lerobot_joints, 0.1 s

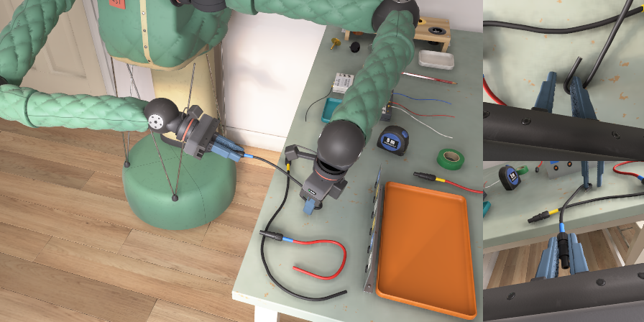R joints 72 -1 -90 100 -124 26 17, 521 500 40, -6 93 -36, 100 6 0, 14. L joints 76 90 -80 99 99 -87 -98, 599 713 15, -5 -18 -98, -96 28 0, 22. Torso joints 519. Camera 1258 791 761, -68 -26 -69, -35 94 -1
{"right_j1.pos": 72.0, "right_j2.pos": -1.0, "right_j3.pos": -89.8, "right_j4.pos": 100.3, "right_j5.pos": -123.7, "right_j6.pos": 25.7, "right_j7.pos": 17.0, "right_grip.pos": 13, "left_j1.pos": 76.2, "left_j2.pos": 90.3, "left_j3.pos": -80.4, "left_j4.pos": 99.3, "left_j5.pos": 99.5, "left_j6.pos": -86.8, "left_j7.pos": -98.2, "left_grip.pos": 20, "t1.pos": 518.9}

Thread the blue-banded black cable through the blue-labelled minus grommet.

{"right_j1.pos": 72.0, "right_j2.pos": -1.0, "right_j3.pos": -89.8, "right_j4.pos": 100.3, "right_j5.pos": -123.7, "right_j6.pos": 25.7, "right_j7.pos": 16.9, "right_grip.pos": 0, "left_j1.pos": 76.0, "left_j2.pos": 90.3, "left_j3.pos": -80.5, "left_j4.pos": 99.4, "left_j5.pos": 99.4, "left_j6.pos": -86.5, "left_j7.pos": -98.2, "left_grip.pos": 20, "t1.pos": 518.9}
